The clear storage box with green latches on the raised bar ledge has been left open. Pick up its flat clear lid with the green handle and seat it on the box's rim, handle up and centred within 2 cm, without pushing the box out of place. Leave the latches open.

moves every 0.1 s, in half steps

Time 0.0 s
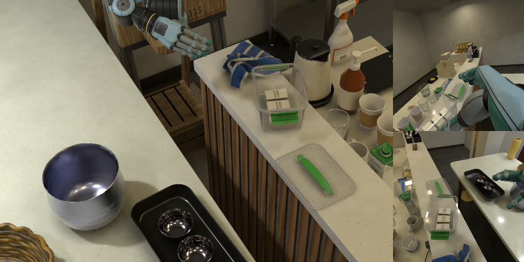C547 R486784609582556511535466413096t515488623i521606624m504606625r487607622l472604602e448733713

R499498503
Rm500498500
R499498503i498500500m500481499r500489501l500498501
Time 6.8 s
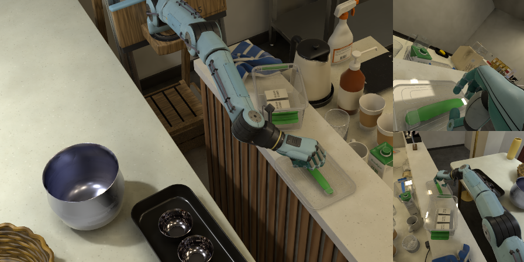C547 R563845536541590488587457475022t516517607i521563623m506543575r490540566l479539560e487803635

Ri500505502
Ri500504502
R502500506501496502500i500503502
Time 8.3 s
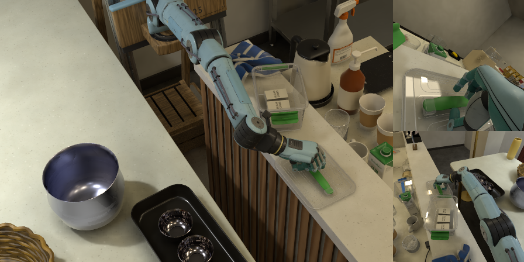C547 R563852539537593491592462488025t516517607i521568625m506543575r490540566l479539560e487810633

R510498479514536500500
R507498481517538501500e522478519
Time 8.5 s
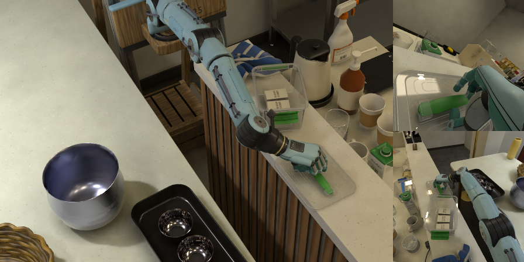C547 R564853537536593491590463477025t516516607i521568625m506543575r490540566l479539560e489809634

R504498488516538499500e524464525
R501498494515538497500
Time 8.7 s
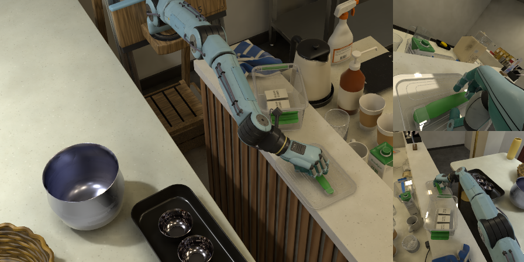C547 R565853536535593492587465465025t516516607i521568625m506543575r490540566l479539560e491806636

R498498497516538495500
R499496498516538495500
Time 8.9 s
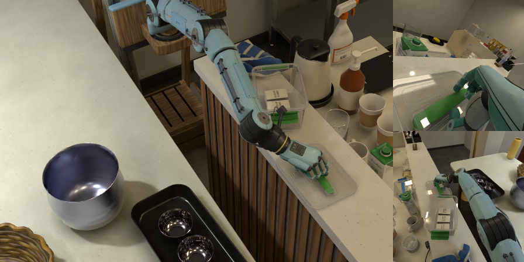C547 R565853535535593493581466453025t516516607i521569625m506543575r490540566l479539560e492802638

R497498499516538495500
R497500502514538493500i501500501
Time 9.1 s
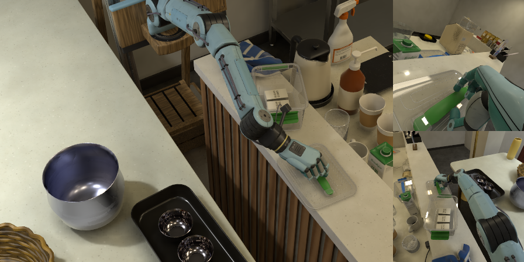C547 R565853535536593493575467442025t515517607i521569625m506543575r490540566l479539560e493798640

R497500502513538491500i501499501
R496500501512540490500
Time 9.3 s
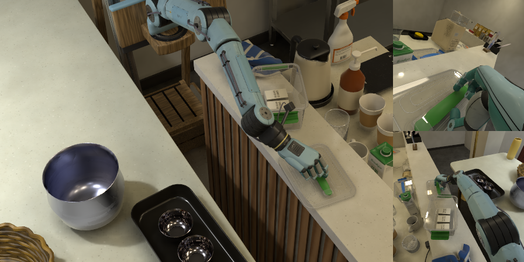C547 R564853535537592493569467435025t515517607i522570626m506543575r490540566l479539560e494794643

R497500502512538490500i499497500
R497502502512538490500i498496499
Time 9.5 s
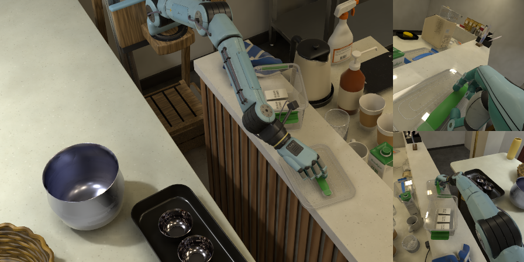C547 R564853535540591492557468424025t515517607i522569626m506543575r490540566l479539560e495791645

R497502502512534490500
R498502504511530491500i499500498
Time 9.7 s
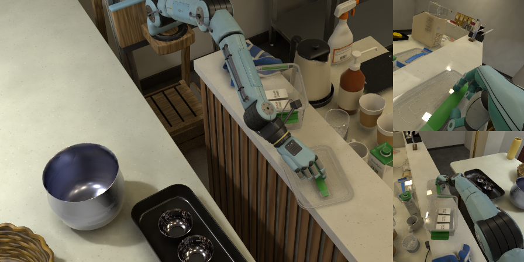C547 R564853535543590491547469417025t515517607i521569626m506543575r490540566l479539560e497789647

R498502504507524493500i498501499
R499502503502512496500
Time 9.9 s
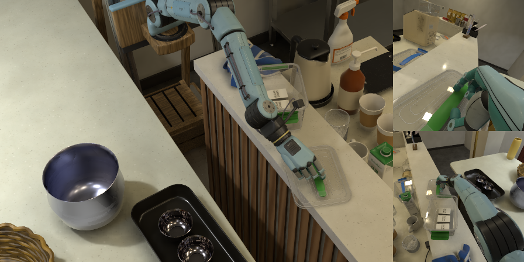C547 R564853535544589490540471413025t515517606i521570625m506543575r490540566l479539560e497787648

R501498502495496503500i499499499
R503496501491482508500i500498499
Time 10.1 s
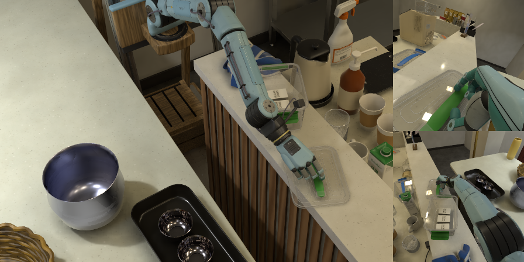C547 R564853535544589489539470413025t515517607i520570625m506543575r490540566l479539560e497787648

R504494502486470512500i501496500
R504492502484466513500i501499501
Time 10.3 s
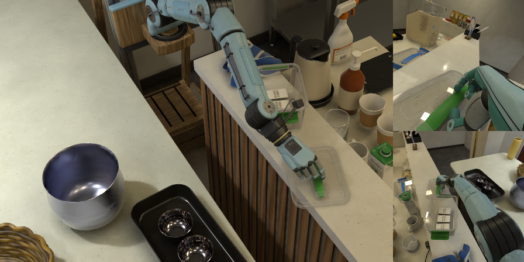C547 R564853535542590490544469416025t516517607i520569624m506543575r490540566l479539560e497788647

R502490503483464514500
R502490503482462512500e492524481
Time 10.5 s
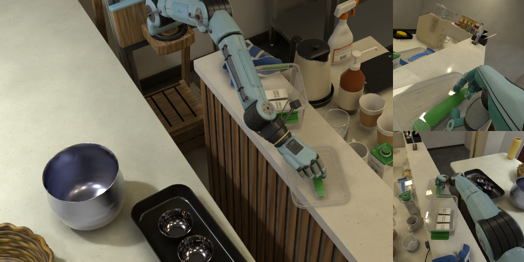C547 R564852535540591490554467423024t516517607i521568625m506543575r490540566l479539560e495790645

R502490503483462511500
R502492503482462509500
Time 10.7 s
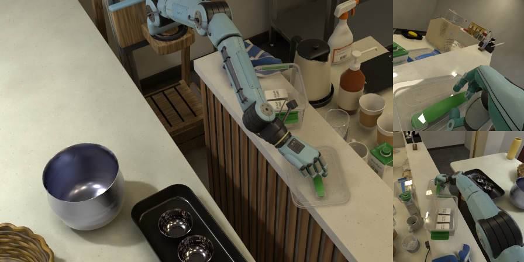C547 R565852535537592489567465434024t516517607i521568625m506543575r490540566l479539560e495792644

R502492503484462508500
R503492505483462506500
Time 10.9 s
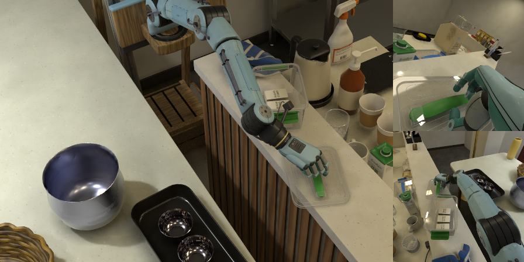C547 R565851535536593489573465441024t516517607i521568625m506543575r490540566l479539560e494795642

R502494506484462505500
R502494506486466504500
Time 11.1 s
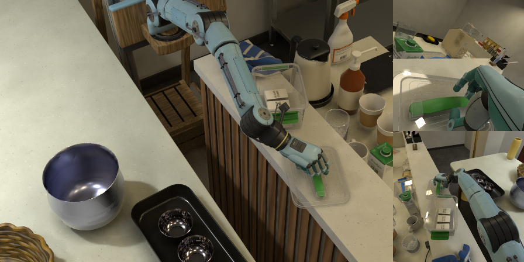C547 R565851535535593488580464452024t516517607i521568625m506543575r490540566l479539560e492798640

R501496504489472502500
R502496503492480503500
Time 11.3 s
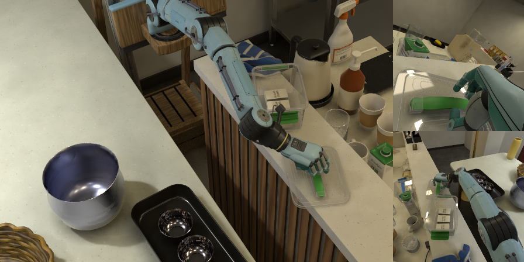C547 R565851535535593488585463462024t516517607i521568625m506543575r490540566l479539560e491802638

hold
hold
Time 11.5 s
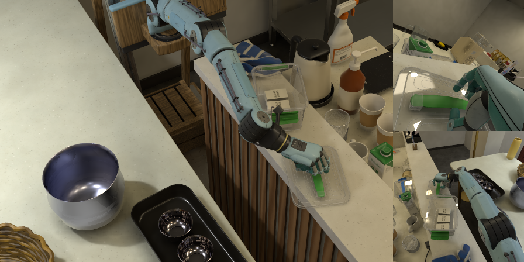C547 R565851535535593488587463468024t516517607i521568625m506543575r490540566l479539560e491804637

R499498503
hold
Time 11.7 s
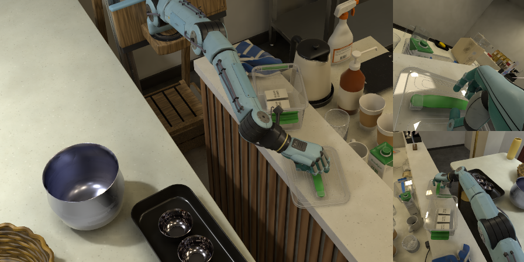C547 R565851535535593488588463469024t516517607i521568625m506543575r490540566l479539560e491804636

hold
R501498502497496499500
R506498498494488499500
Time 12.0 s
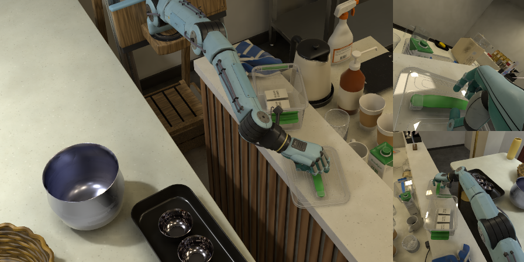C547 R565851535535593488588463469024t516517607i521568625m506543575r490540566l479539560e491805636

R508502497493484500500
R504504499
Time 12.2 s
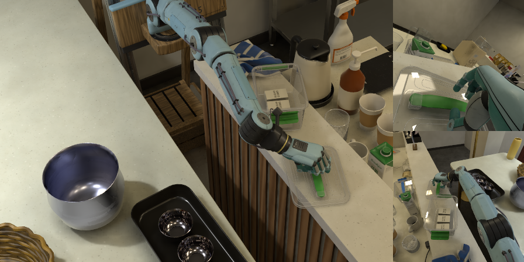C547 R566851535536593487589462475024t516517607i521568625m506543575r490540566l479539560e490810634

R501504502497494499500
R499502503
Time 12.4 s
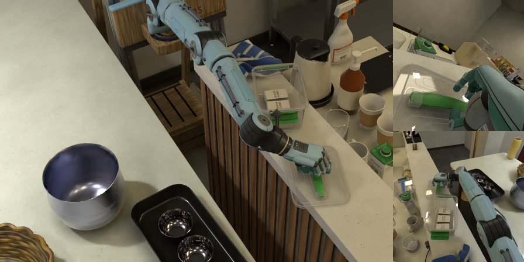C547 R567851535536592487590462477024t516517607i521568625m506543575r490540566l479539560e490812634

R498504501
R499504503
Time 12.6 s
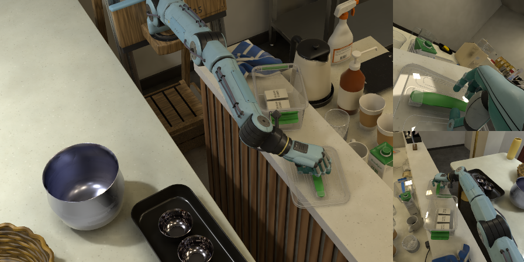C547 R567852535536592487590462477024t516517607i521568625m506543575r490540566l479539560e490812634

R499504503
R499504503
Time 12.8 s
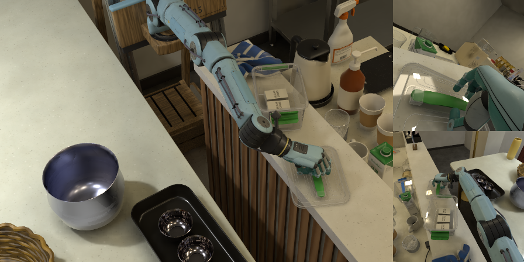C547 R567853535536592487590462477024t516517607i521568625m506543575r490540566l479539560e490812634

R499504503
R499506503
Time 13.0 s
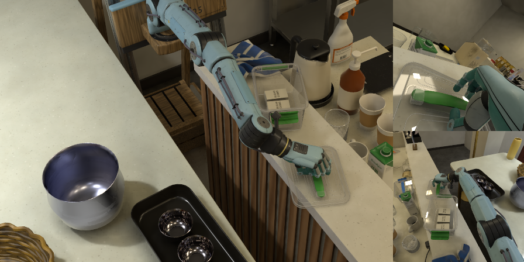C547 R566853535536592487590462477024t516517607i521568625m506543575r490540566l479539560e490812634

R499506503
R499498503
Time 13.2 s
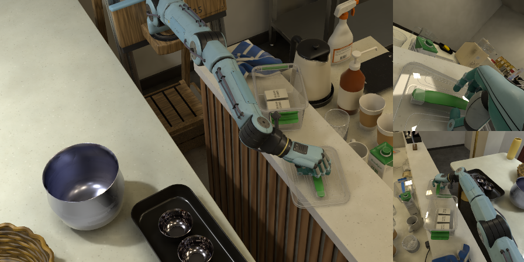C547 R566853535536593487590462477024t515517607i521568625m506543575r490540566l479539560e490812634

hold
R500496500
hold
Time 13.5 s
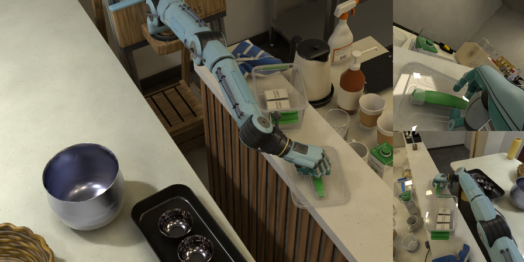C547 R566853535536593487590462477024t515517607i521568625m506543575r490540566l479539560e490812634

hold
R499498503
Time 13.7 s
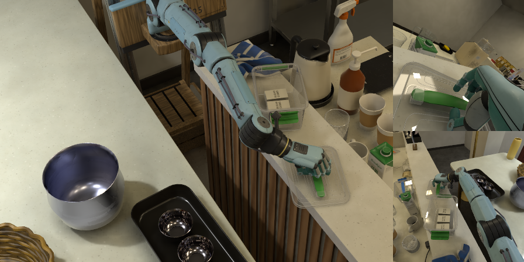C547 R566853535536592487590462477024t516517607i521568625m506543575r490540566l479539560e490813633

Ri501494500
Ri501486496
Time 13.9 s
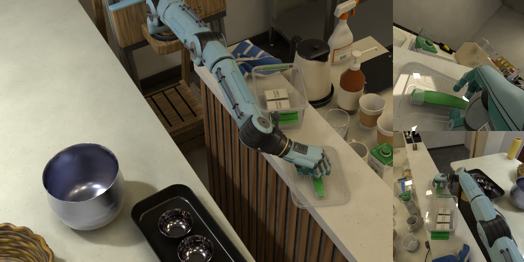C547 R566853535536592487590462477024t516517607i521567625m506543575r490540566l479539560e490812634

hold
Ri499487495
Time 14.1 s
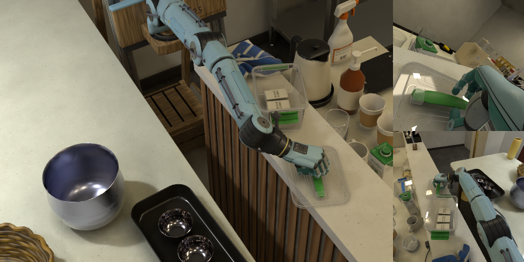C547 R566853535536592487590462477019t516517607i522556622m506543575r490540566l479539560e490812634

Ri498488494
Ri498488494
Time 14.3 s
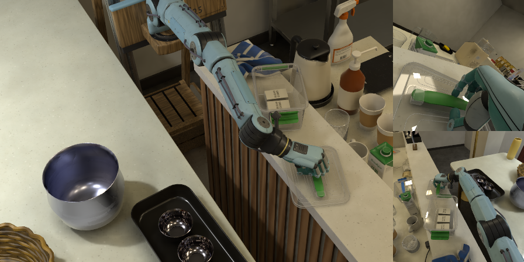C547 R566853535536592487590462477016t516517607i521552621m506543575r490540566l479539560e490812634

Ri499488493
Ri499488493
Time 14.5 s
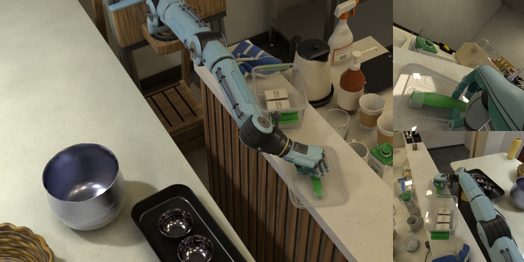C547 R567853535536592487590462477015t516516607i520548619m506543575r490540566l479539560e490812634

hold
Ri498491494
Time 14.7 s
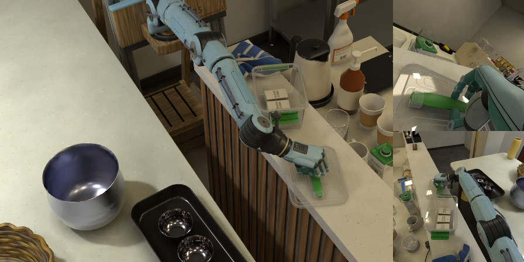C547 R567853535536592487590462477014t516516607i522546618m506543575r490540566l479539560e490812634

Ri498493495
hold
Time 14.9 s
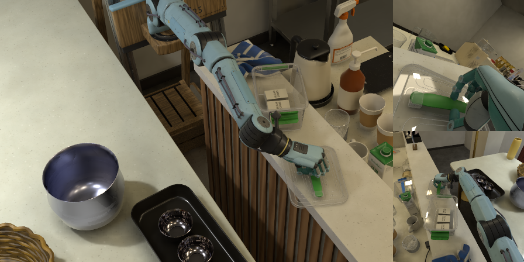C547 R567853535536592487590462477014t516515607i523545617m506543575r490540566l479539560e490812634

hold
R498494501499500498500
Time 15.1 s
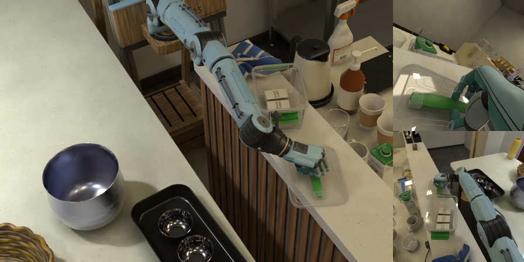C547 R567853535536592487590462478014t515515607i521544616m506543575r490540566l479539560e490812634

R498488501
R497476502497502495500
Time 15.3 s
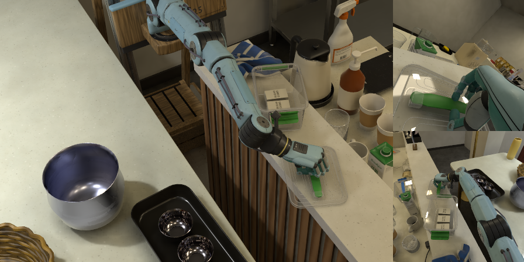C547 R566852535537592487589461478014t515515607i521544616m506543575r490540566l479539560e490812634

R498464504496502493500
R496458505495502492500
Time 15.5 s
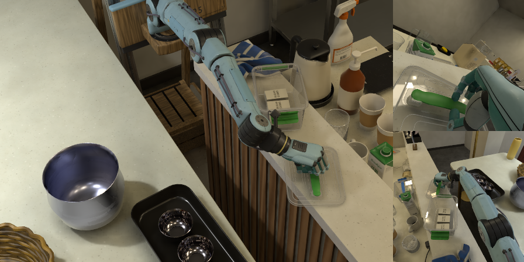C547 R566851535538592486589460477014t516515607i521544616m506543575r490540566l479539560e489808634

R498460504495500492500
R498462504496500493500
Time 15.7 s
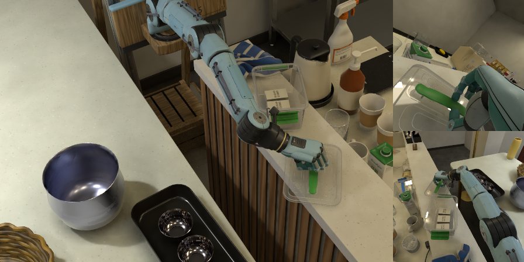C547 R566846535541590484587457478013t516515607i521543616m506543575r490540566l479539560e488805635

R498466504498500494500
hold
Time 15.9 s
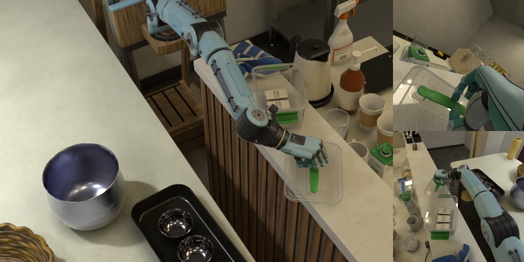C547 R566843535542589483587455478013t516516607i521543616m506543575r490540566l479539560e488803636

R498490504499500498500
R499496503
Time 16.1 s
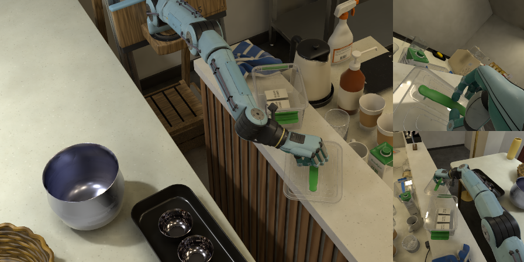C547 R566842535543589483586454478013t516516607i521543616m506543575r490540566l479539560e488803636

hold
hold
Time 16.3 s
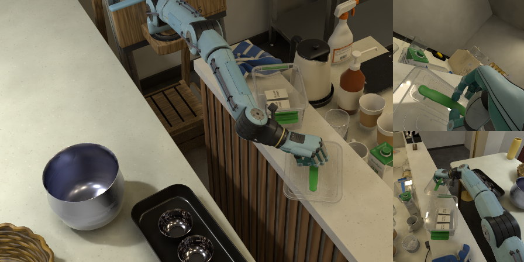C547 R566842535543589483586454479013t516516607i521543616m506543575r490540566l479539560e487803636

R499482503
R499464506499498498500
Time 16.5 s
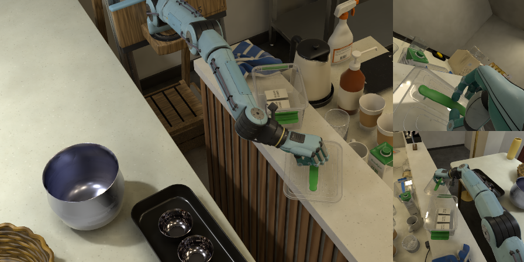C547 R566842535543589483586454479013t516516607i521543616m506543575r490540566l479539560e487803636

R499444510499496498500
R499432513499494498500
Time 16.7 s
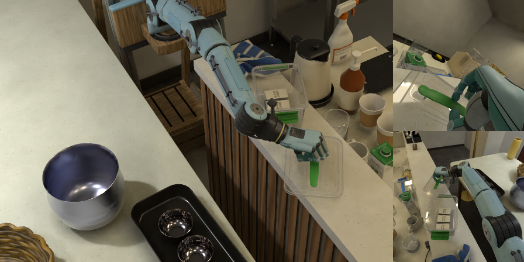C547 R566836536544588483586453480013t516516607i521543616m506543575r490540566l479539560e487801636

R495418522496490498500
R490410535496488498500
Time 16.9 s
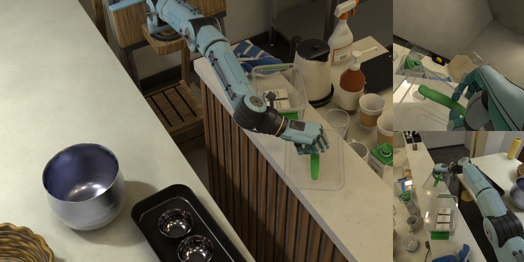C547 R566829537545588484586453483013t516516607i521543616m506543575r490540566l479539560e487800636

R483410554496488498500
R478418569498488497500
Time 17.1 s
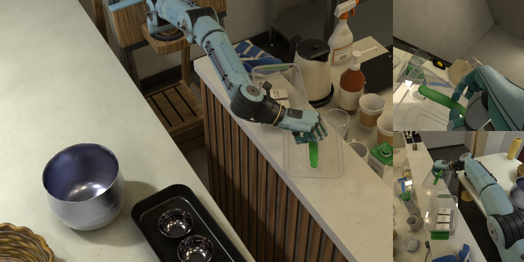C547 R564821542546587484587452487013t516516607i521543616m506543575r490540566l479539560e485793639

R473436587498488497500e477376567
R470454596498490497500e475378576
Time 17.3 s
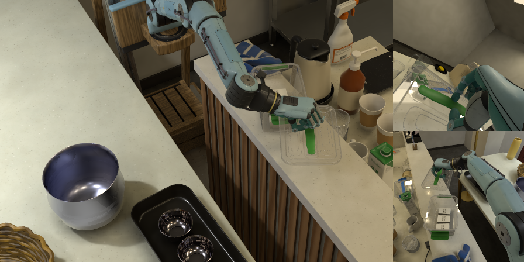C547 R562816550548587485586450490013t516516607i521543616m506543575r490540566l479539560e483782644

R469472606499492498500
R466488608499494498500
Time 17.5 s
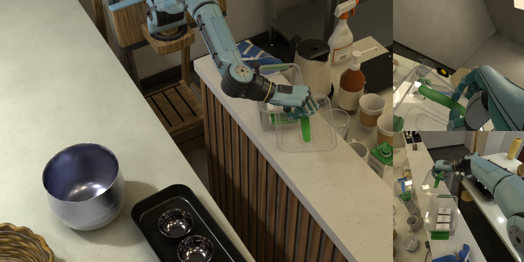C547 R559814559549586486586450492013t516516607i521543616m506543575r490540566l479539560e481771652

R467498610
R467502610499494498500
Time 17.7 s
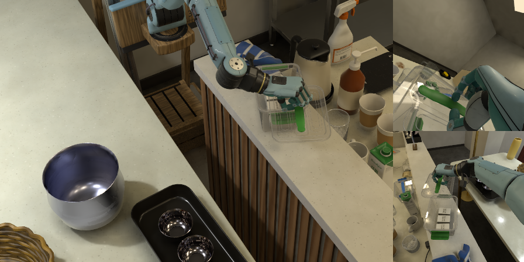C547 R556814568550586486586449493013t516516607i521543616m506543575r490540566l479539560e477763659

R467502610
R466504608500494500500
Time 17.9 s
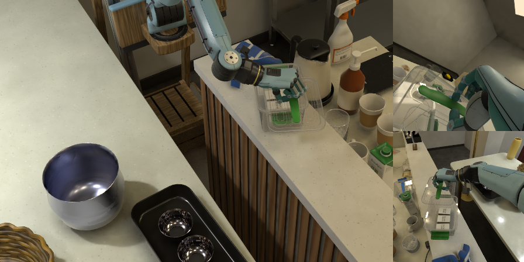C547 R554815575550585486586448495013t516516607i521543616m506543575r490540566l479539560e474756666

R468502605500496500500
R471504598500496500500
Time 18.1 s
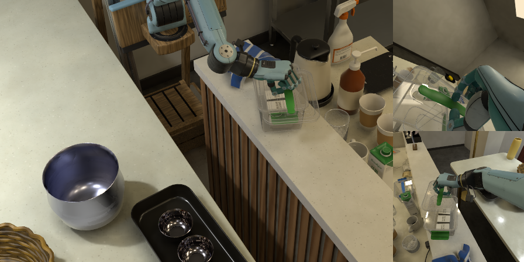C547 R551815587551585487585448496013t516516607i521543616m506543575r490540566l479539560e471751672

R472502590501496497500
R474502581e484468556
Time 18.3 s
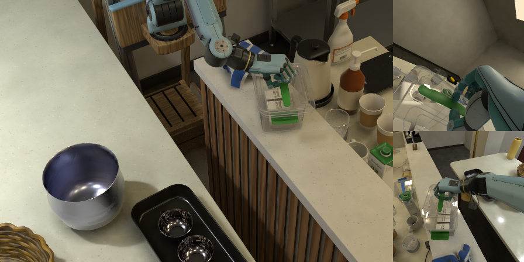C547 R549816595552584487585447497013t516516607i521543616m506543575r490540566l479539560e468747678

R478502572500496500500e488472548
R483502561500496500500
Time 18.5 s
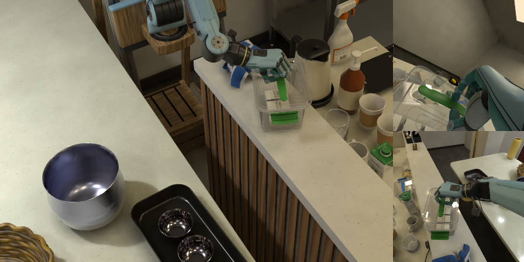C547 R547816601552584487585447498013t516516607i521543616m506543575r490540566l479539560e467744683

R485500550
R486500540
